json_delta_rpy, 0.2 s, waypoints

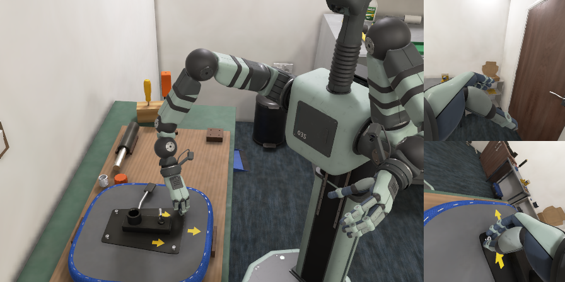R 470 -187 86, 3 -2 -100, 18 98 -2, 9, tips 12 27 105, 20 48 105, 6 49 105, -8 35 51. L 434 310 469, 75 -47 -47, -61 -76 -23, 81, tips 13 10 103, 18 -89 104, 3 -89 105, -11 -90 102. Base. Camera 944 594 992, -49 -65 -58, -81 59 2

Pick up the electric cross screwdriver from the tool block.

{"right": {"position": {"x": 0.0, "y": -0.2, "z": -0.1}, "grip": 0.28, "thumb": {"thumb_x": 1.0, "thumb_y": -7.0, "thumb_z": -1.0}, "index": {"index_x": 0.0, "index_y": 9.0, "index_z": 0.0}, "middle": {"middle_x": 0.0, "middle_y": 8.0, "middle_z": 0.0}, "ring": {"ring_x": 0.0, "ring_y": -1.0, "ring_z": 3.0}}, "left": {"position": {"x": 0.0, "y": -0.2, "z": 0.1}, "rotation": {"roll": 0.0, "pitch": -0.1, "yaw": 0.0}}, "base": {"forward": -0.1, "left": -0.1, "turn_left": 0.0}}
